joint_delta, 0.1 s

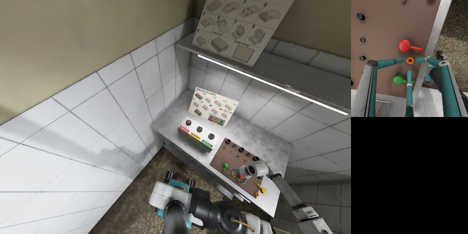R joints 88 96 -108 122 -101 73 65, 301 -407 58, 1 0 -100, -79 61 -1, 39, tips 0 -26 199, 22 13 199, -23 13 200. Torso joints 433. Base. Camera 45 10 1094, 51 17 -84, 31 -95 -1

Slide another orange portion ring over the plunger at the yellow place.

R492495492495493486503501t500500500i500499500m499500500 B500500500
